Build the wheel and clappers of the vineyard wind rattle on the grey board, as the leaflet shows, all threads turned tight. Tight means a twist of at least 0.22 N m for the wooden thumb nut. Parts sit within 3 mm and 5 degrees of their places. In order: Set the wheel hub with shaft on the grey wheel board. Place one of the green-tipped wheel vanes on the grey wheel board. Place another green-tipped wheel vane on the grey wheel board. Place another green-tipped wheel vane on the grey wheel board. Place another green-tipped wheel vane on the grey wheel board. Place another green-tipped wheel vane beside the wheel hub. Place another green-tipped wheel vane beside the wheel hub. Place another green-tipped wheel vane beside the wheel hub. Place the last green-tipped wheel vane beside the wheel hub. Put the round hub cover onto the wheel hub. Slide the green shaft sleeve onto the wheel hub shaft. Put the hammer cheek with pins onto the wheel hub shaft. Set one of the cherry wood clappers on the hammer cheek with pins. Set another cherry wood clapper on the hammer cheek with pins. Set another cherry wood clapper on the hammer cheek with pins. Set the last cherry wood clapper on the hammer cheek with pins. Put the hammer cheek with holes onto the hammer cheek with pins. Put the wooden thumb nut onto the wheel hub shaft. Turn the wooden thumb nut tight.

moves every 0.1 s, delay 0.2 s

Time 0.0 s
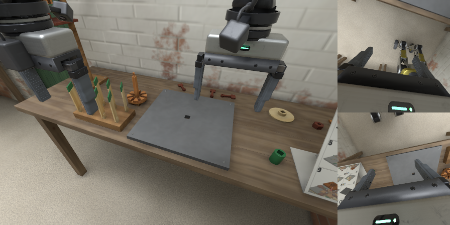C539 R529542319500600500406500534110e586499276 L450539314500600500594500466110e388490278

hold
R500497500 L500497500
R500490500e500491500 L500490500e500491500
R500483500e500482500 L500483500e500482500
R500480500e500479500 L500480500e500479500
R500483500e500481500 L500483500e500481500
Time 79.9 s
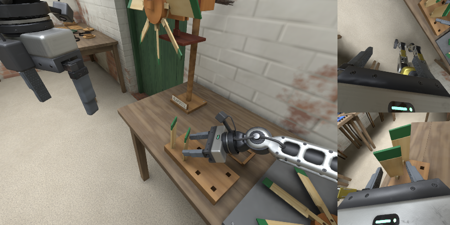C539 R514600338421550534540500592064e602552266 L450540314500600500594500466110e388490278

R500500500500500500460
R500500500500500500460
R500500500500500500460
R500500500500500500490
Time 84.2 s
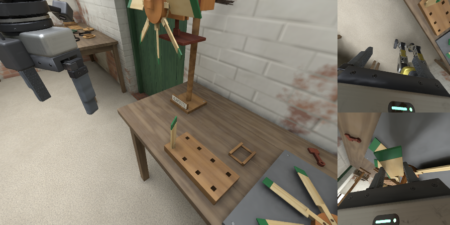C539 R645608279460579547495550413050e625530205 L450539314500600500594500466110e388490278

R498508497
R498504500
hold
hold
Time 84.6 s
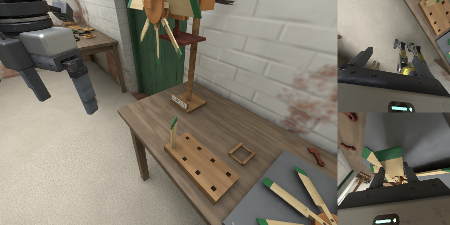C539 R645614274461579547490548413050e625531204 L450539314500600500594500466110e388490278

R500500500
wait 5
R500504500499499500500
R499508500
R499510500
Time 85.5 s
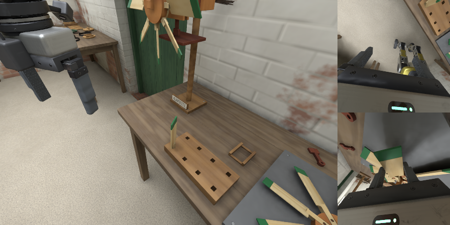C539 R645615274461579547491548413050e625532204 L450539314500600500594500466110e388490278

R500509500
R500507500
R500507500499500499500
R500504500
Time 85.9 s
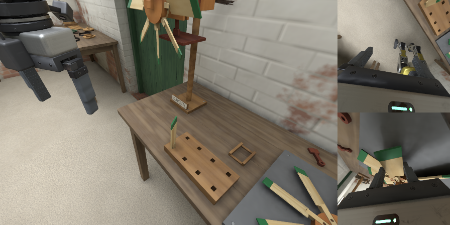C539 R645619274460579546491547412050e625533207 L450539314500600500594500466110e388490278

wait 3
R500500500
hold
hold
R500499500500500500510
R500498500500500500508
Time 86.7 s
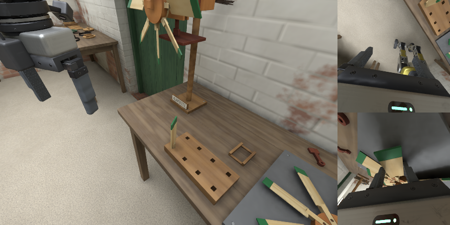C539 R645620274461580546491546412050e625533208 L450539314500600500594500466110e388490278

hold
R501498499
R504492495
R507485492
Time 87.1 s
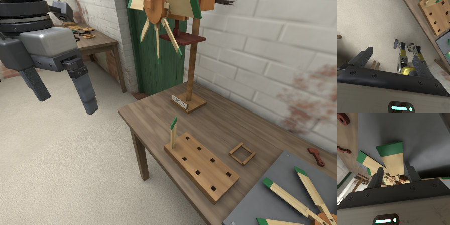C539 R645620274461580546492546412058e625533208 L450539314500600500594500466110e388490278

R506484496501499500500
R501486504501497500500
R491490515502494498500
R481491526504491496506
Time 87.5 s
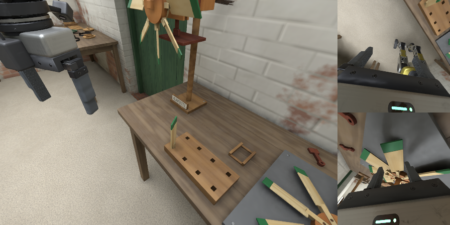C539 R647614272461580546493547412058e625532205 L450539314500600500594500466110e388490278

R472491533507486495500
R465491538509482493500
R458492540511480492500
R454493539512478493500
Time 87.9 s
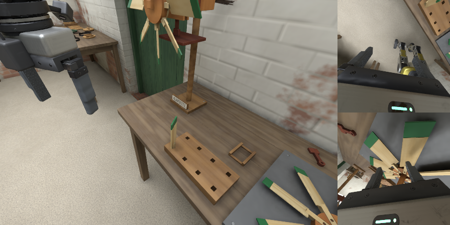C539 R638610284458579545511554416064e625531207 L450539314500600500594500466110e388490278

R453494537513477493500
R452495535515477493500
R450496533516476494500e499501524
R449496532517476494500e498503527
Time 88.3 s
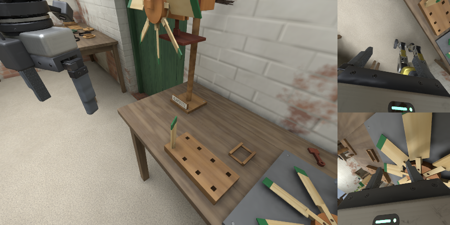C539 R617607302452575545544565438064e626531215 L450539314500600500594500466110e388490278

R448497530518476495500e497506527
R448497528519476495500
R448495527521476496500
R447496525522476497500
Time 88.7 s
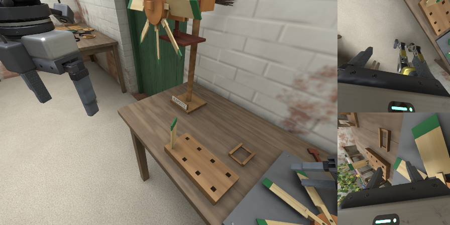C539 R594606316441568544566571477064e625533226 L450540314500600500594500466110e388490278

R447497524523477498500
R446496523525478499500
R446495522527480500500
R447495521528481502500
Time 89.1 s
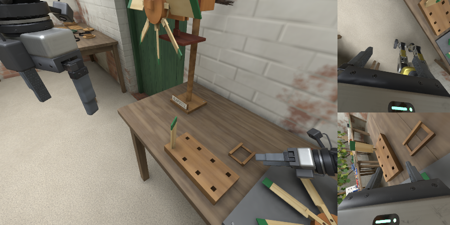C539 R571604327428556541569567527064e622541238 L450540314500600500594500466110e388490278

R447496520529483503500e479530523
R446496519530485503500e475532522
R446496519531487504500
R448498518531490505500
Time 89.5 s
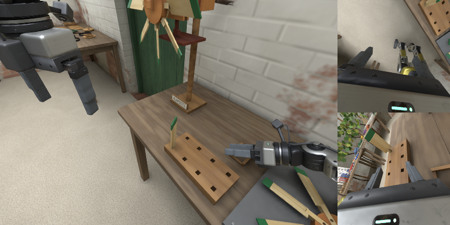C539 R547602336416536540553547570064e614554249 L450539314500600500594500466110e388490278

R451501517529494506500
R455504516525496506500
R464507513519498504500
R473510510513500503500
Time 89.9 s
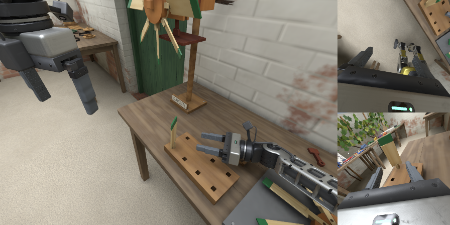C539 R526601344409514539541518590064e598571257 L450539314500600500594500466110e388490278

R484510506507501502500
R491507503503500501500
R497504502501500500500
R499501501
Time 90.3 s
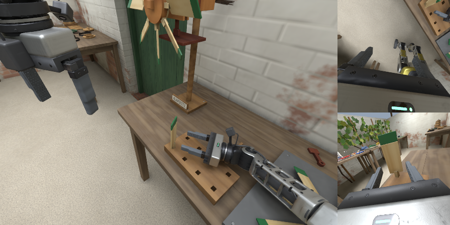C539 R514605348408501539539500592064e583579262 L450539314500600500594500466110e388490278

hold
hold
hold
R493500503
R486500506500500501500
